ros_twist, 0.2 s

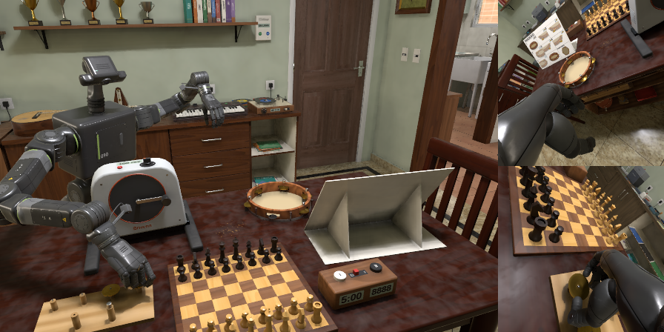R 642 -411 800, -1 1 -100, 100 7 0, 23, tips 17 20 107, 16 73 108, 6 44 74, -10 40 66, -21 39 60. L 344 382 1010, 0 0 -100, -91 42 0, 52, tips 15 -14 124, 21 -80 126, 4 -80 125, -13 -81 122, -28 -83 109. Base. Camera 1276 -905 1450, -46 80 -38, 87 49 -2

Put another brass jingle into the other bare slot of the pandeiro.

right_twist: {linear: {x: 0.000, y: 0.000, z: 0.000}, angular: {x: 0.00, y: 0.00, z: 0.00}}
right_gripper: {position: 0.008}
right_thumb: {thumb_x: 0.000, thumb_y: 0.005, thumb_z: -0.002}
right_index: {index_x: 0.000, index_y: -0.005, index_z: -0.002}
right_middle: {middle_x: 0.000, middle_y: 0.000, middle_z: -0.007}
right_ring: {ring_x: 0.000, ring_y: 0.000, ring_z: -0.005}
right_little: {little_x: -0.001, little_y: 0.000, little_z: -0.008}
left_twist: {linear: {x: 0.000, y: 0.000, z: 0.000}, angular: {x: 0.00, y: 0.00, z: 0.00}}
left_gripper: {position: 0.052}
left_thumb: {thumb_x: 0.000, thumb_y: 0.000, thumb_z: 0.000}
left_index: {index_x: 0.000, index_y: 0.000, index_z: 0.000}
left_middle: {middle_x: 0.000, middle_y: 0.000, middle_z: 0.000}
left_ring: {ring_x: 0.000, ring_y: 0.000, ring_z: 0.000}
left_little: {little_x: 0.000, little_y: 0.000, little_z: 0.000}
cmd_vel: {linear: {x: 0.000, y: 0.000}, angular: {z: 0.00}}
